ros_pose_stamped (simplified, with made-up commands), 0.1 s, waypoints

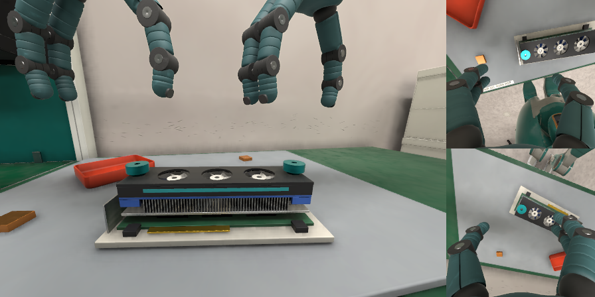R 378 -94 167, 1 0 -100, -49 87 0, 107, tips 0 -63 146, 12 61 147, -12 61 147. L 357 111 172, 0 0 -100, -21 -98 0, 107, tips 0 63 146, 12 -61 147, -12 -61 147. Base. Camera 188 -2 141, 98 -2 -20, -2 -100 0
right_pose: {position: {x: 0.3783, y: -0.0943, z: 0.1669}, orientation: {x: -0.251, y: 0.968, z: 0.000, w: 0.003}}
right_gripper: {position: 0.1069}
right_thumb: {thumb_x: 0.0000, thumb_y: -0.0629, thumb_z: 0.1457}
right_index: {index_x: 0.0115, index_y: 0.0612, index_z: 0.1469}
right_middle: {middle_x: -0.0115, middle_y: 0.0612, middle_z: 0.1469}
left_pose: {position: {x: 0.3569, y: 0.1108, z: 0.1723}, orientation: {x: 0.994, y: -0.106, z: 0.000, w: 0.000}}
left_gripper: {position: 0.1067}
left_thumb: {thumb_x: 0.0000, thumb_y: 0.0627, thumb_z: 0.1458}
left_index: {index_x: 0.0115, index_y: -0.0612, index_z: 0.1469}
left_middle: {middle_x: -0.0115, middle_y: -0.0612, middle_z: 0.1469}
base: {forward: 0.0000, left: 0.0000, turn_left: 0.000}

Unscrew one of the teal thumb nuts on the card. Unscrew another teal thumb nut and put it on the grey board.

right_pose: {position: {x: 0.3782, y: -0.0942, z: 0.1566}, orientation: {x: -0.251, y: 0.968, z: 0.003, w: 0.002}}
right_gripper: {position: 0.0818}
right_thumb: {thumb_x: 0.0000, thumb_y: -0.0529, thumb_z: 0.1458}
right_index: {index_x: 0.0115, index_y: 0.0435, index_z: 0.1468}
right_middle: {middle_x: -0.0115, middle_y: 0.0435, middle_z: 0.1468}
left_pose: {position: {x: 0.3621, y: 0.1059, z: 0.1585}, orientation: {x: 0.929, y: -0.371, z: 0.000, w: 0.000}}
left_gripper: {position: 0.0820}
left_thumb: {thumb_x: 0.0000, thumb_y: 0.0528, thumb_z: 0.1460}
left_index: {index_x: 0.0115, index_y: -0.0436, index_z: 0.1469}
left_middle: {middle_x: -0.0115, middle_y: -0.0436, middle_z: 0.1469}
base: {forward: 0.0000, left: -0.0001, turn_left: 0.000}
